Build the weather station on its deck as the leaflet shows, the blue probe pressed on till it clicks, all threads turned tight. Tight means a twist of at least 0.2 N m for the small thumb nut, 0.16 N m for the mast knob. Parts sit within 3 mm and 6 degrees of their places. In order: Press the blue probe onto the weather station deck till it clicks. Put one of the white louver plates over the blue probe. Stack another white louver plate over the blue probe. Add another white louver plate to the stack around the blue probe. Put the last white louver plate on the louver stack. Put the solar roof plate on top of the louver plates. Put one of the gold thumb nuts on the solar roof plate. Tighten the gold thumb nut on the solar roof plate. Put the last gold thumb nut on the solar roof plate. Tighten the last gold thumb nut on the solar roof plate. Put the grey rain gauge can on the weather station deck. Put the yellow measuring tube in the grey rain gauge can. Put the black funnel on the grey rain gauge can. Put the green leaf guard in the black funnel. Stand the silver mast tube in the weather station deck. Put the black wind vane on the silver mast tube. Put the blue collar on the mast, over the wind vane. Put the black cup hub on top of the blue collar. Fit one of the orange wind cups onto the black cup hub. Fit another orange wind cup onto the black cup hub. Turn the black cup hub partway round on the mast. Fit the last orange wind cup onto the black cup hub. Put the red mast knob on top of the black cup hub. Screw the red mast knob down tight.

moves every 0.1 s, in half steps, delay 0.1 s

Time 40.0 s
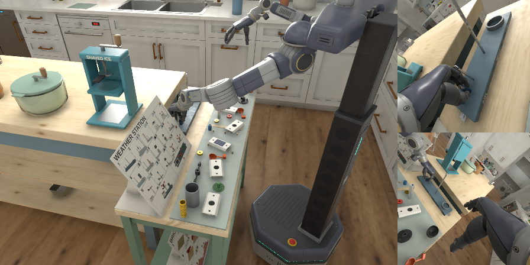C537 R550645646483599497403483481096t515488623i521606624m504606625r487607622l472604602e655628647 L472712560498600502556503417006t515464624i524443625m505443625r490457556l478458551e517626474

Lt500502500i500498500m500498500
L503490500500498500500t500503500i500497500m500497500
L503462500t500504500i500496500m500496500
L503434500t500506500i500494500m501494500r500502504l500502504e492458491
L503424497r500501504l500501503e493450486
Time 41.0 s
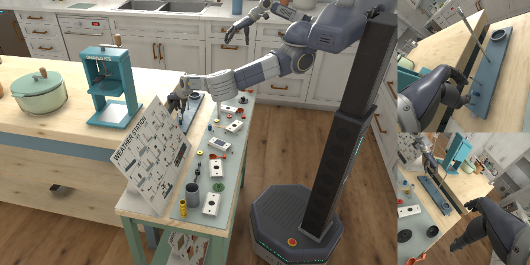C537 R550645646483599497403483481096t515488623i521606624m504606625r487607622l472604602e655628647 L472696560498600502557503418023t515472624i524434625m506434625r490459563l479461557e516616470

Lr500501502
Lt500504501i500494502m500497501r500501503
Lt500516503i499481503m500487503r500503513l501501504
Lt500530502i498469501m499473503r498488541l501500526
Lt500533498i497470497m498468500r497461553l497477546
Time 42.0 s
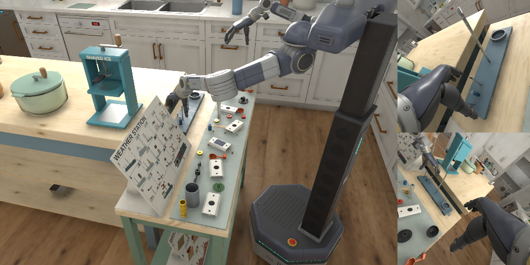C537 R550645646483599497403483481096t515488623i521606624m504606625r487607622l472604602e655628647 L472696560498600502557503418096t515512623i521395624m504394625r488400622l471401605e516616470

L514468499t500488501i500512501m500513500r500510499l501505502
L527440497500498500500t499485501i500513500l500507503
L546428495500496500500t499491500i500507500m499505500r500503500l500501500e507452477
L565436495500494500500t500494500m500501500r500503500l499500500e508454478
L582478494500492500500t500498500i500502500m500504500
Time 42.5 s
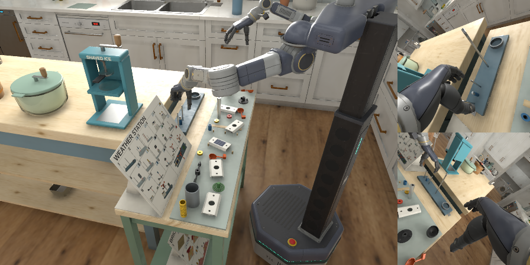C537 R550645646483599497403483481096t515488623i521606624m504606625r487607622l472604602e655628647 L479684559498600502558503419076t515498624i521408625m504405625r488406622l473409609e517609466

L593524490498490499500t500495500i500503500m500502500
L597544491500490497500t500488500i500507500m500503500l500498499
L597548491500490497500t500501500i500501500m500502500
L596548490500490500500i500499500
L596548490500490500500e529580494
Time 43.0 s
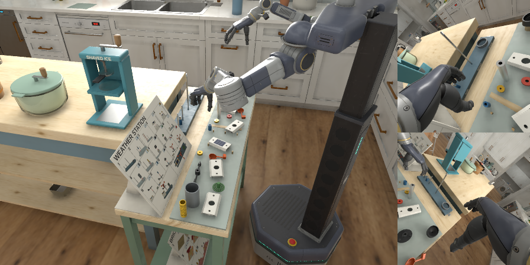C537 R550645646483599497403483481096t515488623i521606624m504606625r487607622l472604602e655628647 L504691557499600502566502425066t515492625i521412626m504409625r488409621l473411609e523618459

L596546493500490500500e531578501
L596546493498490499500e536578504
L594548492498490499500e539576507
L592546492500490500500e539568510
L577536493500492500500
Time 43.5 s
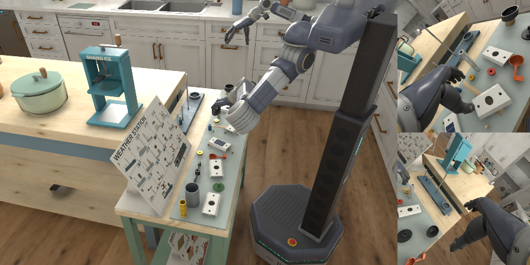C537 R550645646483599497403483481096t515488623i521606624m504606625r487607622l472604602e655628647 L530704555499600501573502432071t515496624i521411626m504410625r488409621l473411609e533640458

L558526494500494500500
L530516496
L510504498
hold
hold
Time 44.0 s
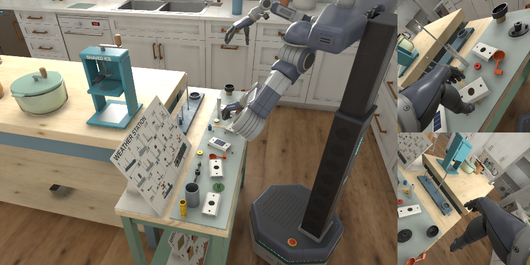C537 R550645646483598497403483481096t515488623i521606624m504606625r487607622l472604602e654628648 L540709554499600502575502434071t515496624i521411626m504410625r488409621l473411609e539649460

hold
hold
L500500497
L498502496
hold
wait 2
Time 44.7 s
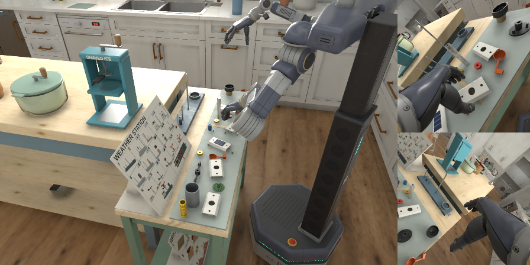C537 R550645646483598497403483481096t515488623i521606624m504606625r487607622l472604602e654628647 L540709553499600502575502434071t515496624i521411626m504410625r488409621l473411609e539648459

L502520501499506502500
L502540501499514502500
L500546500500516500500
L500540500500514500500
L503522500
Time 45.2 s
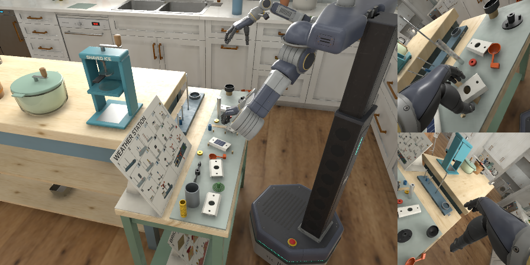C537 R550645646483599497403483481096t515488623i521606624m504606625r487607622l472604602e654628647 L539717554499600501569501428071t515496624i521411626m504410625r488409621l473411609e538648460

L503506500
hold
hold
hold
hold
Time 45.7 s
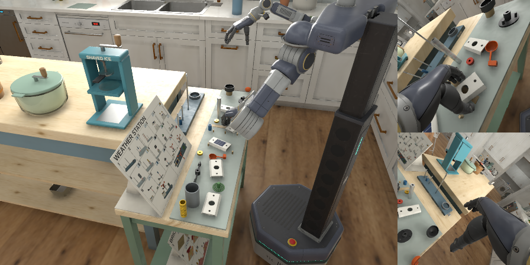C537 R550645646483598497403483481096t515488623i521606624m504606625r487607622l472604602e654628647 L540719554499600501567501426071t514496624i521411626m504410625r488409621l473411609e537647460

Lt502500500
hold
hold
hold
Lt502497501i500501500m500502500r500502500l499500500
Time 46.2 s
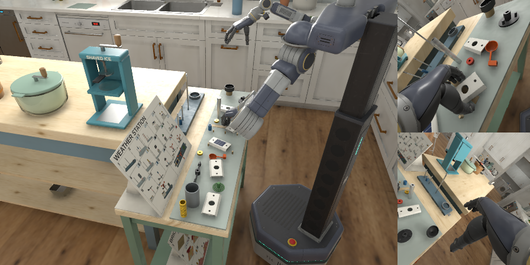C537 R550645646483598497403483481096t515488623i521606624m504606625r487607622l472604602e654628648 L540719554499600501567501426071t514496624i521411626m504410625r488409621l473411609e537647460

Lt501489500i500509500m500510500r500510500l499508500
Lt501487500i500511500m500512500r500512500l499509500
Li500510500m500506500r500506500
Lt501495500m499500500r500505500
Lt501495500i500502500m500501500r500504500l500501500
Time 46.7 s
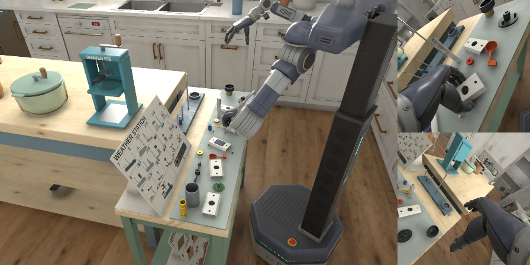C537 R550645646483598497403483481096t515488623i521606624m504606625r487607622l472604602e654628648 L540719554499600501567501426057t514491624i521420626m504418625r488420621l472421610e537647460

Lt501488499i499505499m500503499
Lt502481498i499509499m500505499
Lt502480498m500505499
Lt502479498i500511499m500507499r500503500l500503500
Li500512498
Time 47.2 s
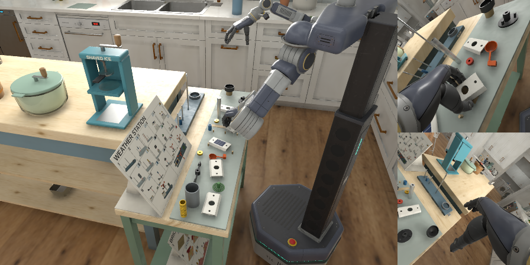C537 R550645646483598497403483481096t515488623i521606624m504606625r487607622l472604602e654628648 L540719554499600501567501426054t514489624i521420626m505419625r488423622l472422610e537647460

Li500513498
hold
hold
hold
L491472498
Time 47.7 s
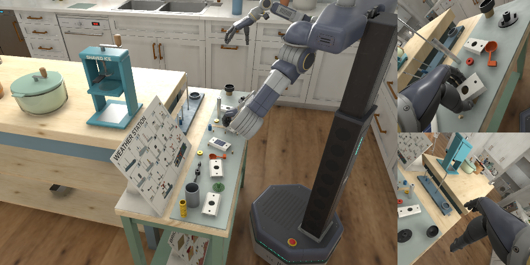C537 R550645646483598497403483481096t515488623i521606624m504606625r487607622l472604602e654628648 L540719554499600501567501426053t514489624i521421625m505420625r488424622l472424610e537647460

L480440499502494501500
L465420501502490501500
L453414502500488500500
L448412502500486500500e469460505
L445414505500486500500
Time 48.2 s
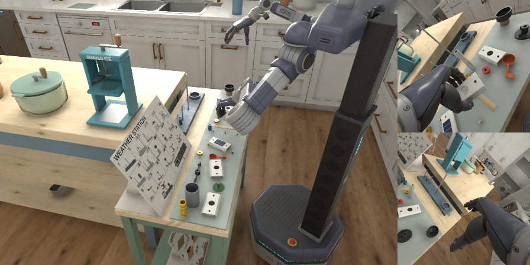C537 R550645646483598497403483481096t515488623i521606624m504606625r487607622l472604602e654628648 L531701555499600501573501431053t515489624i521420625m505421625r488424622l472424610e533642459

L439418506500486500500
L432428505500486500500
L420452504500482500500t501480497r500503499
L407476507502476501500e479484521
L400492509502474501500e479490527
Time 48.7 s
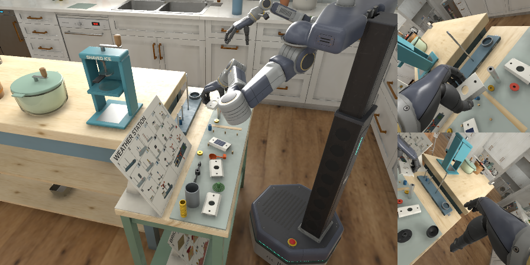C537 R550645646483598497403483481096t515488623i521606624m504606625r487607622l472604602e655628647 L511684556499600501582501443053t515489624i521420625m505421625r488425621l472424610e526632461

L400500509500474500500e479494530
L401506507499476502500e480498533
L401510507500476503500e481502537
L404514507502476501500e482502540
L413518506502478501500
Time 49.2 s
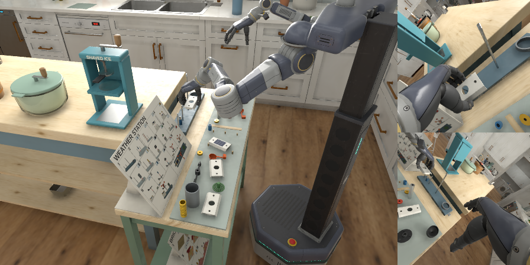C537 R550645646483599497403483481096t515488623i521606624m504606625r487607622l472604602e655628648 L483685559499600500594501465053t515489624i521420625m505421625r488425621l472424610e521631469

L436524503500484503500
L465526501499492502500
L487516500
hold
L504500498502500501500t500480497
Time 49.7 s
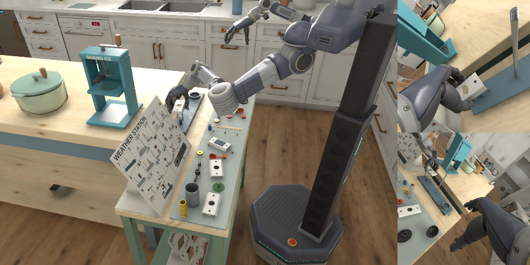C537 R550645646483599497403483481096t515488623i521606624m504606625r487607622l472604602e655628648 L471690560499600500597501474053t515489624i521420625m505421625r488425621l472424610e518632476

hold
hold
L504500501496508502500
L504502501492516501500
L503502500494512500500
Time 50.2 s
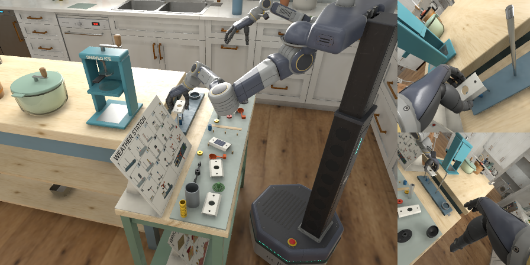C537 R550645646483599497403483481096t515488623i521606624m504606625r487607622l472604602e655628648 L471691560498600498595501470053t514489624i521420625m505421625r488425621l472424610e519632476

L503504500
L503504500
L501504498
L501504498
L501504498
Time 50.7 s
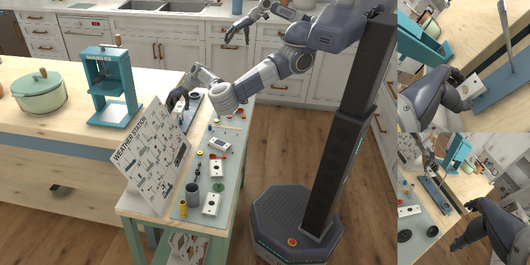C537 R550645646483599497403483481096t515488623i521606624m504606625r487607622l472604602e655628648 L471692560498600497594501467053t514489624i521420625m505421625r488425621l472424610e518632476

L501506498
L503508500
hold
hold
hold
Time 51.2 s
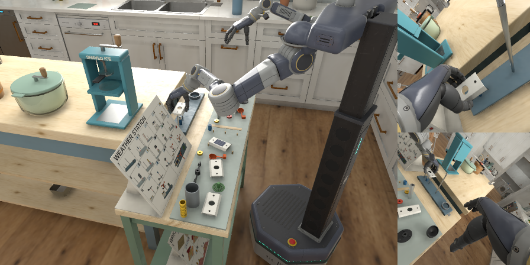C537 R550645646483599497403483481096t515488623i521606624m504606625r487607622l472604602e655628648 L471694560498600497594501467053t514489624i521420625m505421625r488425621l472424610e519633477

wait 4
L503508500498500499500e496496507
L503522500e498504511
L501532498e501512511
L501540498
L501542498
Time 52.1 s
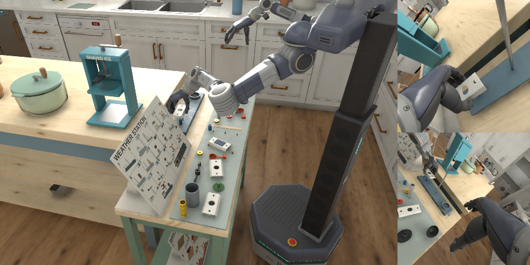C537 R550645646483599497403483481096t515488623i521606624m504606625r487607622l472604602e655628647 L471698560499600496594500467053t514489624i521421625m505421625r488425621l472424610e519634478

L501542498
L504542498
L504542498
L501536498e502512513
L503526500
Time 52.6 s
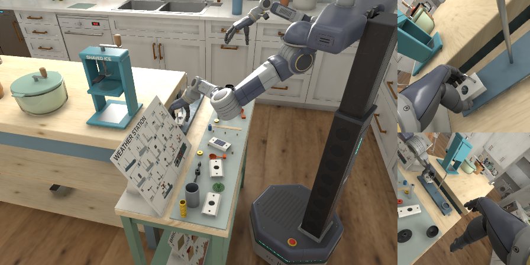C537 R550645646483599497403483481096t515488623i521606624m504606625r487607622l472604602e655628648 L471710560499600496594500467053t514489624i521420625m505421625r488425621l472424610e521640479

L501516498
L501508498
L501502498500498500500
hold
hold
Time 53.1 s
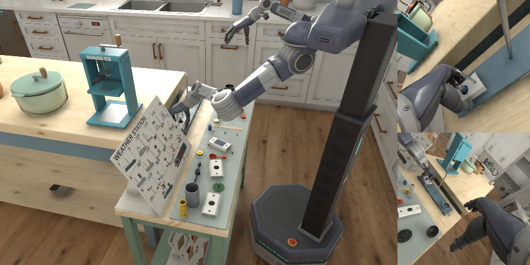C537 R550645646483599497403483481096t515488623i521606624m504606625r487607622l472604602e655628648 L471715560499600496595500467053t514489624i521420625m505421625r488425621l472424610e522642481

Le506512502
Le521534503
Le534550506
Le539554510
Le539554513
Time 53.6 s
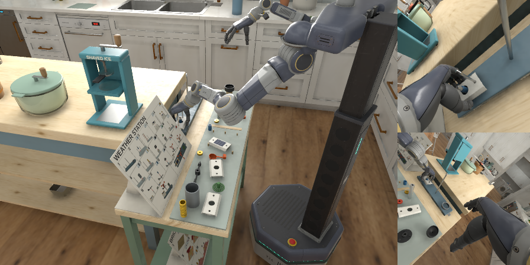C537 R550645646483599497403483481096t515488623i521606624m504606625r487607622l472604602e655628647 L471715560499600496595500468053t514489624i521420625m505421625r488425621l472424610e526648481

Le540550518
Le540546521
Le540542524
Le537538527
Le536534529
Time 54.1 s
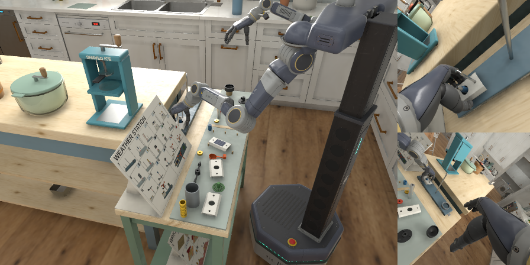C537 R550645646483599497403483481096t515488623i521606624m504606625r487607622l472604602e655628647 L471715560499600496595499468053t514489624i521420625m505421625r488425621l472424610e537662485

Le535532530
Le534528532
Le532522533
L501498498499500502500e529518533
Le528516532
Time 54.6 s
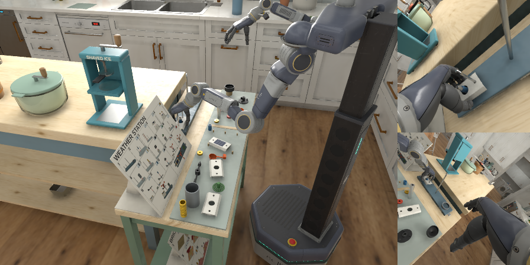C537 R550645646483599497403483481096t515488623i521606624m504606625r487607622l472604602e655628648 L471715560499600496595499467053t514489624i521420625m505421625r488425621l472424610e547670493

Le526516531
Lt501486499i500509499m499503500r500501500e522512527
L503498497t500496500i500503500m500501500
L503498497500502500500t500501500i500499500m500499500r500499500l500499500
Lt500502500i500498500m500498500r500498500l500497500
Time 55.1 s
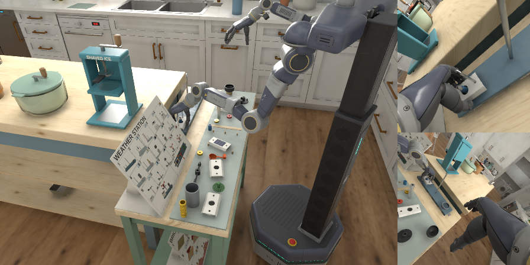C537 R550645646483598497403483481096t515488623i521606624m504606625r487607622l472604602e655628648 L471715560499600496595500467054t514489624i521420625m504420625r488425621l472424610e554674500

L500490497500498500500t500503500i500497500m500497500r500496500l500496500
L501462496t500504500i500496500m500496500r500494500l500494500
L504432495t500507500i500492500m500492500r500487500l500487499
L509410487t500505500i500494500
L511400478500498500500t501502500r500493500
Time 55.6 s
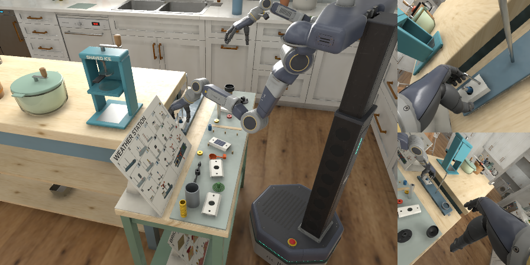C537 R550645646483598497403483481096t515488623i521606624m504606625r487607622l472604602e655628647 L471707560499600496595500468065t514494624i521414626m504415625r487417621l472415610e553673500

L512396476l501498499
L514398475501496498500
L517404468501496498500
L524420454500496500500
L533468434500494500500l499497499
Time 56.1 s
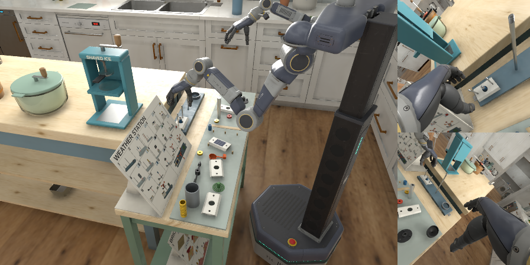C537 R550645646483598497403483481096t515488623i521606624m504606625r487607622l472604602e655628647 L475680553499600496595500470071t515496624i521410626m504411625r487410621l473411609e547670500

L542516418501490498500
L546538410501490498500
L546542410500490500500
L546544413502490501500
L545544414500490500500
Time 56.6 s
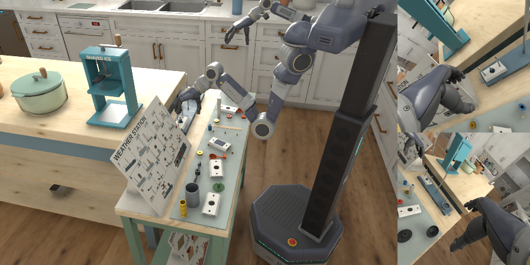C537 R550645646483598497403483481096t515488623i521606624m504606625r487607622l472604602e655628647 L485682532499600497598501478071t515496624i521410626m504411625r487410621l473410609e565677495

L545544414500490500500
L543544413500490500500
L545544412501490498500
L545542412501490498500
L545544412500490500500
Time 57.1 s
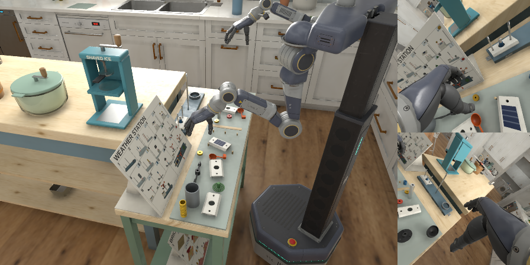C537 R550645646483598497403483481096t515488623i521606624m504606625r487607622l472604602e654628647 L497694508499600499599501487071t515496624i521410626m504411625r487410621l473410609e591680501

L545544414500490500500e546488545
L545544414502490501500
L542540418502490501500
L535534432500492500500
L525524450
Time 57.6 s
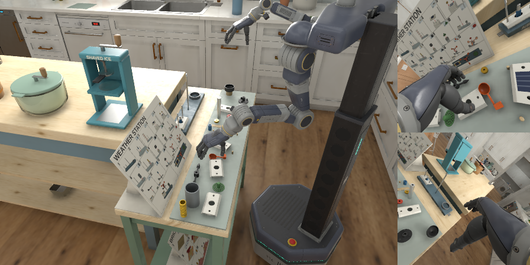C537 R550645646483598497403483481096t515488623i521606624m504606625r487607622l472604602e654628647 L509706485498600500600502497071t515496624i521410626m504411625r487410621l473410609e603677512

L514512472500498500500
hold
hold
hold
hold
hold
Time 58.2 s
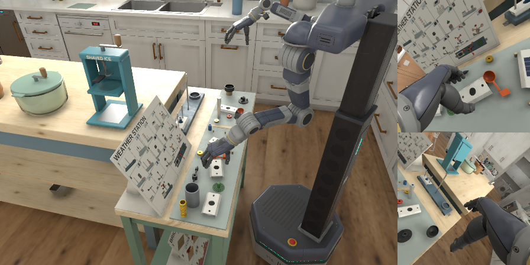C537 R550645646483598497403483481096t515488623i521606624m504606625r487607622l472604602e654628647 L512709479498600500600502499071t515496624i521410626m504411625r487410621l473410609e603676514

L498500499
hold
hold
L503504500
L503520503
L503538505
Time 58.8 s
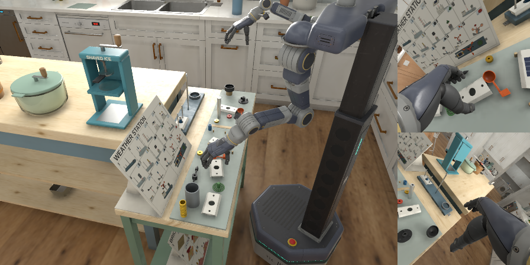C537 R550645646483598497403483481096t515488623i521606624m504606625r487607622l472604602e654628647 L512710479498600500600502499071t515496624i521410626m504411625r487410621l473410609e603676514

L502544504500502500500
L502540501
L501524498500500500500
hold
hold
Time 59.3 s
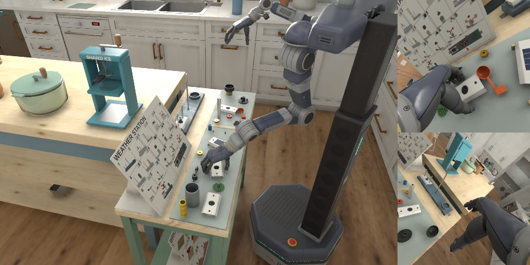C537 R550645646483598497403483481096t515488623i521606624m504606625r487607622l472604602e654628647 L512719480499600500600501498071t515497624i521410626m504411625r487410621l473410609e605676515

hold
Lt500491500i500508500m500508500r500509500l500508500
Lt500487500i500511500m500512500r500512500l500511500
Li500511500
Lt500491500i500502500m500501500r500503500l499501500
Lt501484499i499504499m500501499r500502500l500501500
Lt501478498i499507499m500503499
